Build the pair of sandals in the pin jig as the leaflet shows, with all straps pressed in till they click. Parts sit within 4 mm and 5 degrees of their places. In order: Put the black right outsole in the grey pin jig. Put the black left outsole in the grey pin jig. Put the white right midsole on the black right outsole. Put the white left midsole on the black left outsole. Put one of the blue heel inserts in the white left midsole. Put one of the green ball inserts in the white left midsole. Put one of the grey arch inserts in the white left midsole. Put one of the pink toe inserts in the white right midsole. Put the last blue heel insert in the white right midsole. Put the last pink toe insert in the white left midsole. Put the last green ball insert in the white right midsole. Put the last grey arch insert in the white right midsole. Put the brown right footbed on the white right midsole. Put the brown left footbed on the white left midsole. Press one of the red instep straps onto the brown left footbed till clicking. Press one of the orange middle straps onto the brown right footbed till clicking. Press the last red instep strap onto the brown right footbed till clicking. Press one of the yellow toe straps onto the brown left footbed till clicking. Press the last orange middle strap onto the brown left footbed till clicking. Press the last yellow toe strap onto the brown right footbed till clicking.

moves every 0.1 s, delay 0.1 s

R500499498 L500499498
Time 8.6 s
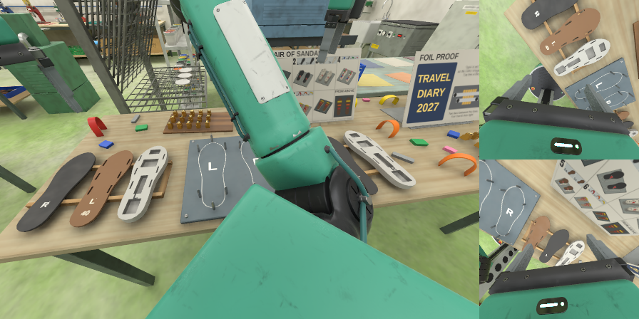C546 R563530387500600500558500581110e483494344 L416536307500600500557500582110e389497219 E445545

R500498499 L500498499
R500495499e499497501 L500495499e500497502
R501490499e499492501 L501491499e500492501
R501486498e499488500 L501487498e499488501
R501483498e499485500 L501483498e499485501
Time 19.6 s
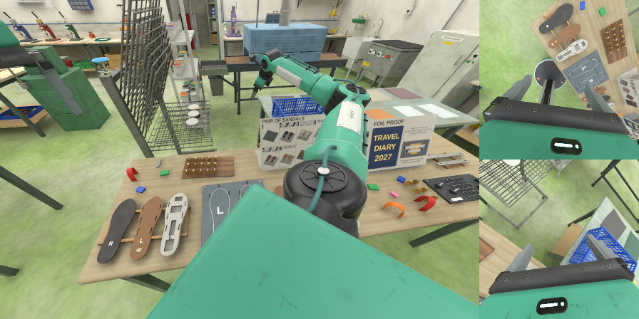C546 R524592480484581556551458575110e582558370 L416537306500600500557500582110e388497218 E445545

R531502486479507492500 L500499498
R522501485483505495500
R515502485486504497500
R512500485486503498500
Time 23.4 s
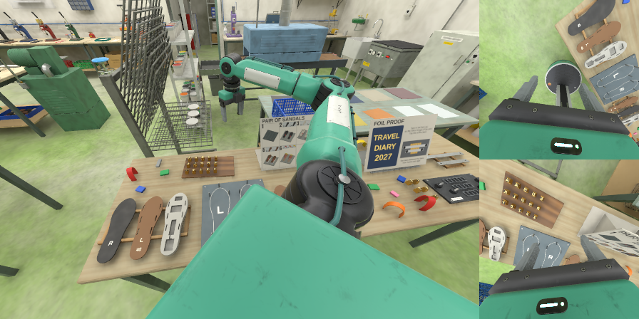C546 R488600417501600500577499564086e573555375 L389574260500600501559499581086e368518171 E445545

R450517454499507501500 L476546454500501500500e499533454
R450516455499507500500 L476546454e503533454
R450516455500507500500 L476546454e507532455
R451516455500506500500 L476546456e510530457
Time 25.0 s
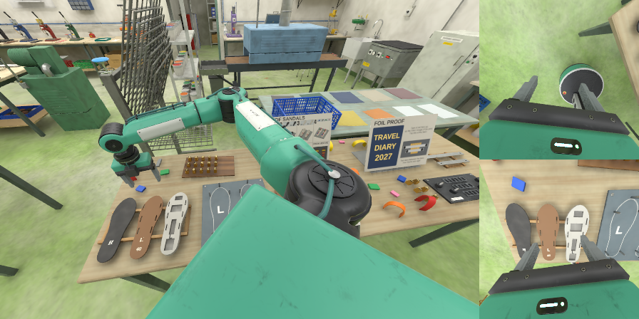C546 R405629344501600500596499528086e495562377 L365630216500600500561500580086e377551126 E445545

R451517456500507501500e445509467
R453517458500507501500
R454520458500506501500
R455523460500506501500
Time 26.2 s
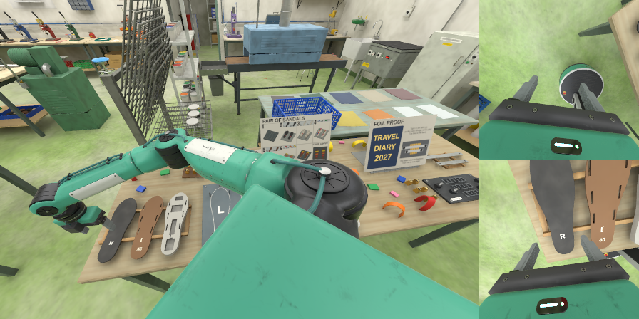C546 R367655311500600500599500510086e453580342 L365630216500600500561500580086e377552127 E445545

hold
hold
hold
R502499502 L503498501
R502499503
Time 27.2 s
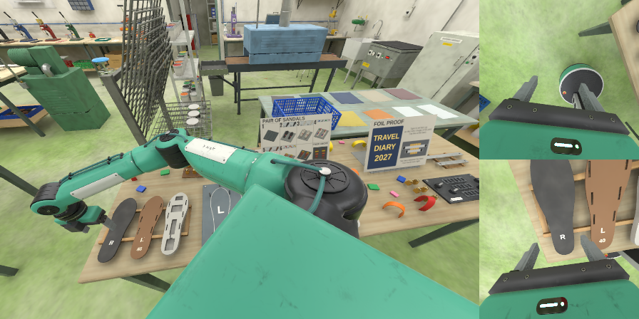C545 R367655311500600500599500510086e454580343 L365630217500600500561500580086e377551127 E445545

R505528506
R505532507e500516493
R505533505e500516492
R504527504e499513492
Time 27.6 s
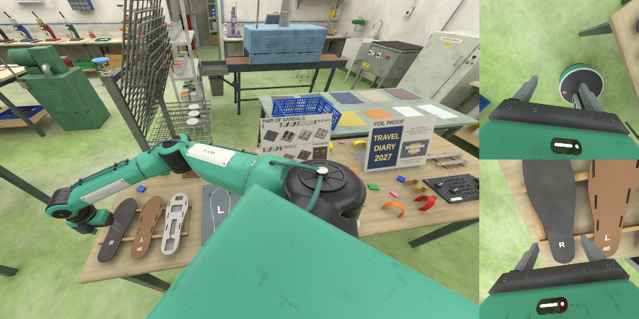C545 R369666313500600500599500510086e454585341 L365630217500600500561500580086e377551127 E445545

R503519502
R502512501
hold
R501501500
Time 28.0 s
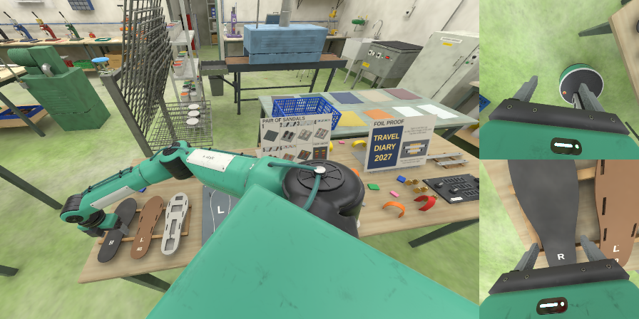C545 R369675314500600500599500510086e454589339 L365630216500600500561500580086e377551127 E445545

hold
R502499500500501500477
hold
R502499500500500500500
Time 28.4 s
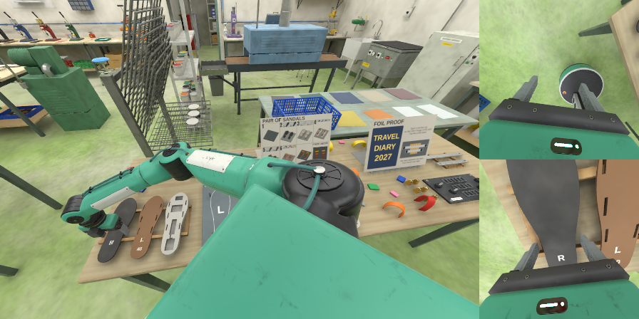C545 R369676314500600500600500510085e454590339 L365630217500600500561500580086e377551127 E445545

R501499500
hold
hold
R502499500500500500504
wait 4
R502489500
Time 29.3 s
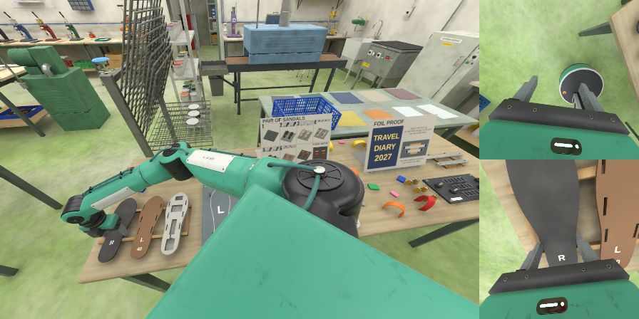C545 R369676314500600500600500510070e454590339 L365630217500600500561500580086e377551127 E445545

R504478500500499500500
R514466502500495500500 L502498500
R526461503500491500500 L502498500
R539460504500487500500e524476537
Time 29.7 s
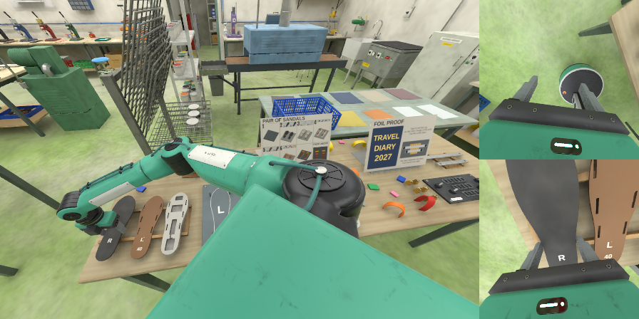C545 R372668314500600500599500513070e457586344 L366630217500600500561500580086e377551127 E445545

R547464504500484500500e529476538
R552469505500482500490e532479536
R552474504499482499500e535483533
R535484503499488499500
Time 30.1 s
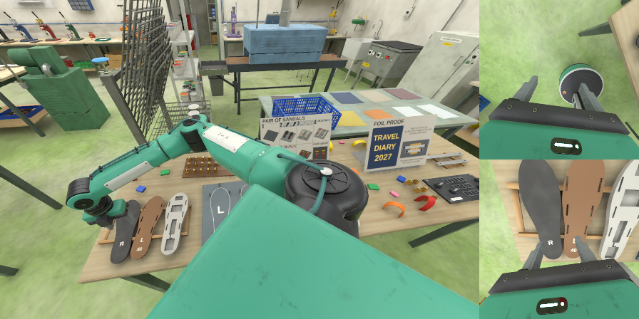C546 R389654316499600501594501534064e469576360 L365630216500600500561500580086e377551127 E445545

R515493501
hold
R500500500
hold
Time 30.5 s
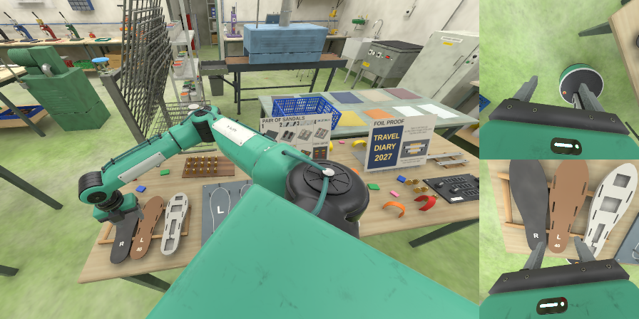C546 R397649316500600500590500543061e475573365 L365630216500600500561500580086e377551127 E445545

R502499500500500500503
R500500500500501500518
R492503498500503500500
R482508496500505500500
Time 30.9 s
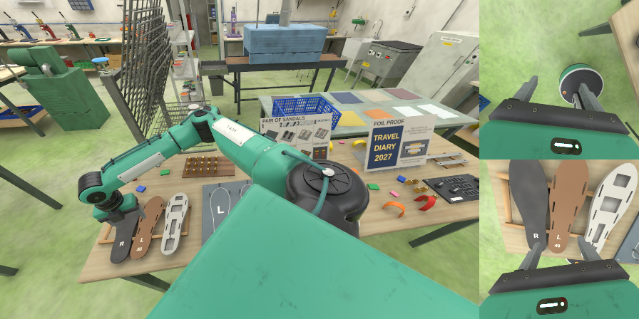C546 R397650317500600500590500543079e474573365 L365630216500600500561500580086e377551127 E445545

R470515493500508500500
R464521492500510501500
R468526493500510501500
R478527495500507501500
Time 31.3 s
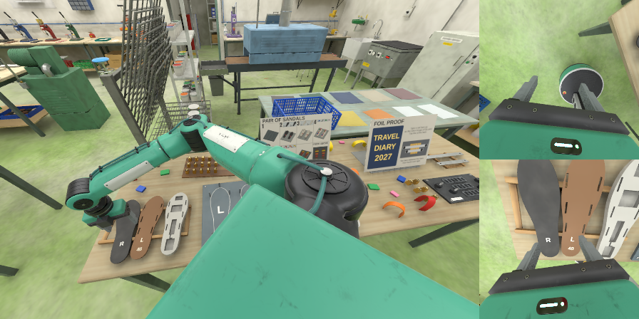C546 R385656314500600500594500533079e466578357 L365630216500600500561500580086e377551127 E445545

R488522497500504501500
R496515499e493507490
R500507500
hold
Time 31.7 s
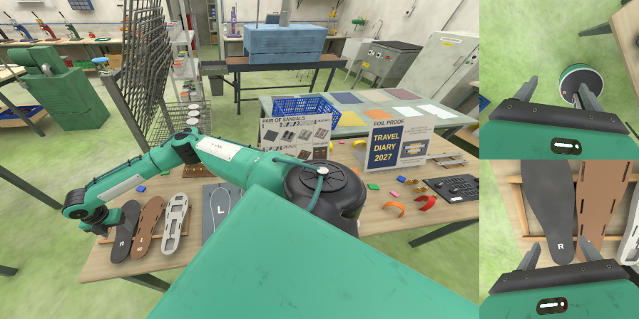C545 R379665313500600500597500526079e461584350 L365630216500600500561500580086e377551127 E445545

hold
L501499500
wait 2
R500505501
R499511501
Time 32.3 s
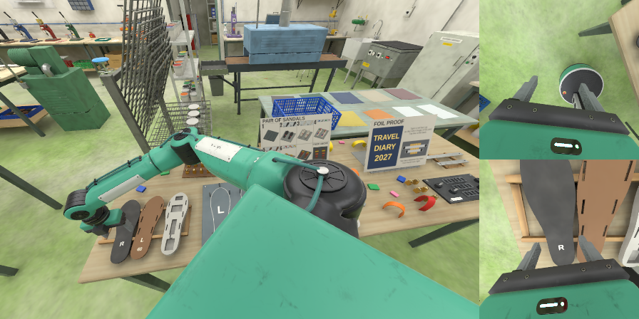C545 R379666313499600500596501526079e461584350 L365630216500600500561500580086e377551127 E445545

R499516501
R499516500501500500500
R500514500
R501511500
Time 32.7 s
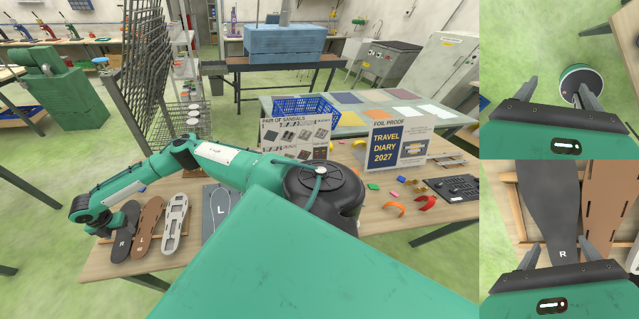C546 R378673313500600500596500526079e460587347 L365630216500600500561500580086e377551127 E445545

R501507501
R502505500
R502506500
hold
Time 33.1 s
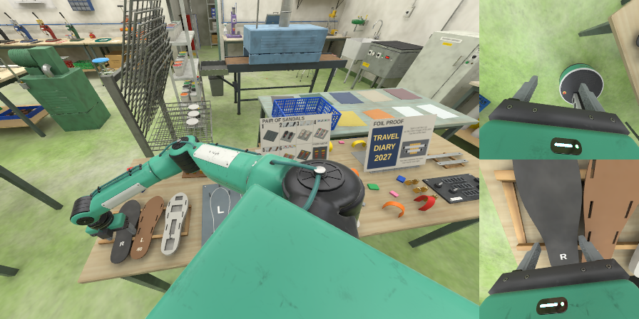C545 R377675313500600501596500526079e459589346 L365630217500600500561500580086e376552127 E445545

hold
hold
R502502500
R502498500
hold
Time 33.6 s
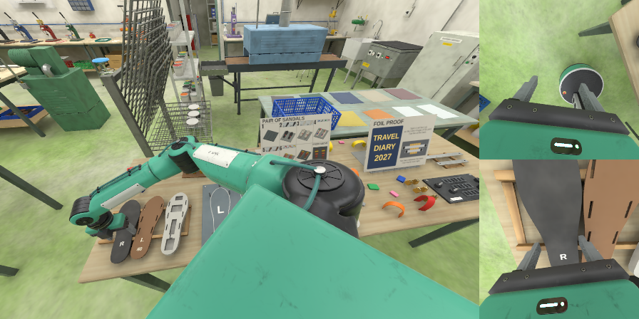C545 R377675313501600501596499526079e459589346 L365630217500600500561500580086e377552127 E445545

R503498500499501501500
R503500500
R502502500
R501503501
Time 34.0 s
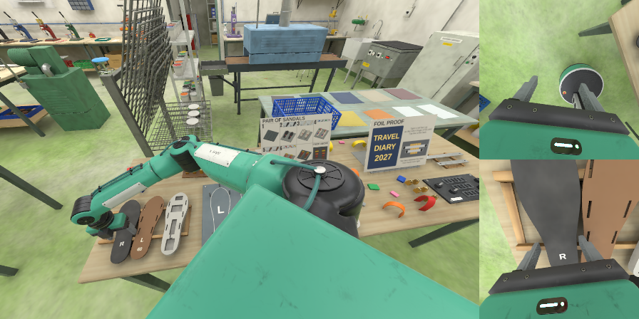C545 R378675313500600500597500526079e460589347 L365630216500600500561500580086e377551127 E445545

R501503500
R501504500
hold
hold
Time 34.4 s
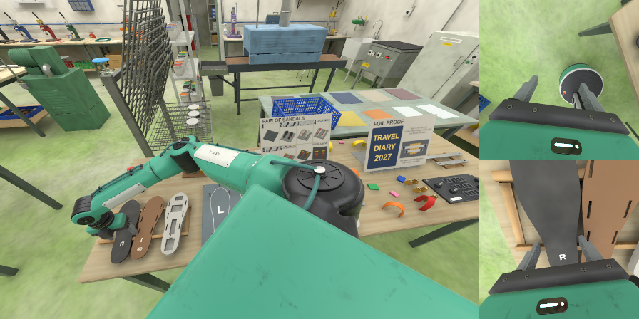C545 R378675313501600500597499525079e459589346 L365630217500600500561500580086e377552127 E445545

R501499500499500502500
R501495501499500505500
R501492502498501510500e513495517
R501491503497503515500
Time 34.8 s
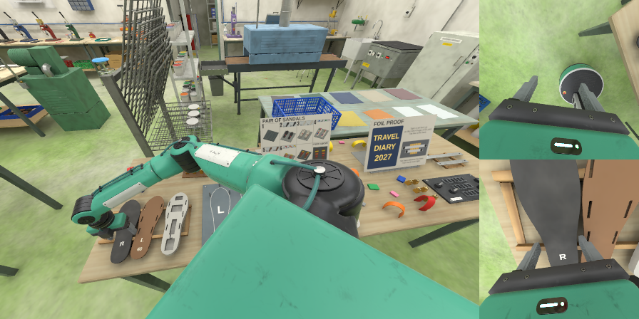C545 R378675313499600500597501525079e461589347 L365630217500600500561500580086e377551127 E445545

R501491503496505518500
R501492504496505518500
R501493504496505516500
R501495503497504514500
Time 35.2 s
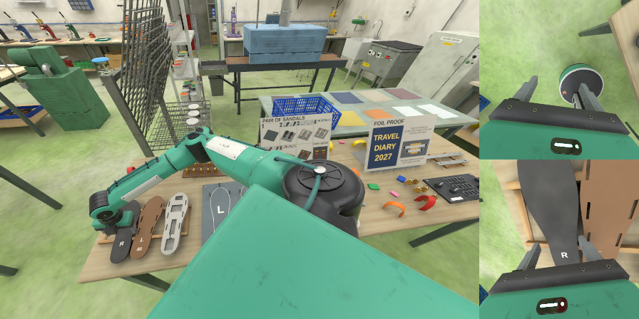C546 R378671314476597496595525519079e470588357 L365630216500600500561500580086e377551127 E445545

R502498501498502510500
R502500500
R503501501
R505501502
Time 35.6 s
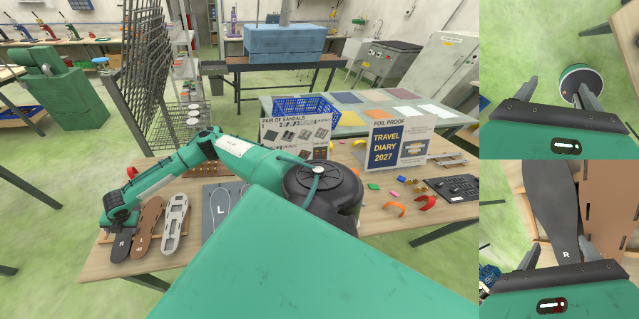C546 R378670315462592494591539515079e477590361 L365630216500600500561500580086e377551127 E445545

R507500502
R507500501
R505500500501499498500
R502502499501498495500e491495495
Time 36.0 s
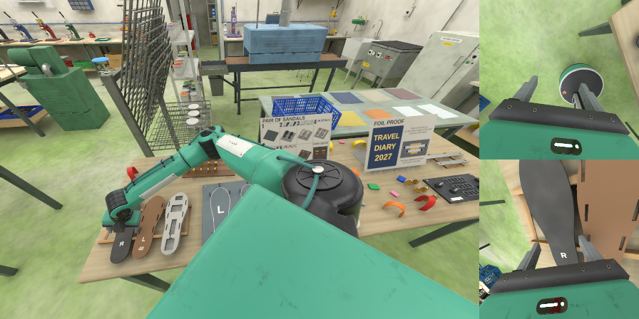C546 R380670315462592494591539515079e478590363 L365630216500600500561500580086e377551127 E445545

R499504498502497490500
R497505497503496486500
R497506496503496484500
R499507496504496483500
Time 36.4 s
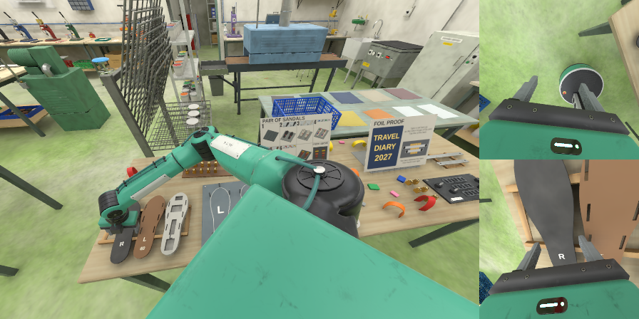C546 R379673315475597495595526520079e472589358 L365630216500600500561500580086e377551127 E445545

R501506496504497484500
R501505497503497487500
R501502499502498492500
hold
